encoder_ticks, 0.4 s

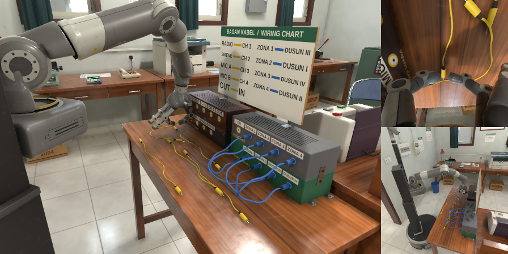R joints 35 68 40 75 -53 57 -144, 717 -83 37, 4 15 -99, -75 66 7, 16, tips 0 -21 158, 30 125 157, 0 19 160, -30 125 157. Torso joints 783. Base. Camera -349 -600 494, 86 36 -37, 39 -92 0
2442,2826,2503,2907,1443,2701,412,16,0,-21,158,30,125,157,0,19,160,-30,125,157,783,0,0,2048

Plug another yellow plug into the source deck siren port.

2432,2855,2489,2896,1436,2673,421,16,0,-21,158,30,125,157,0,19,160,-30,125,157,783,0,0,2048
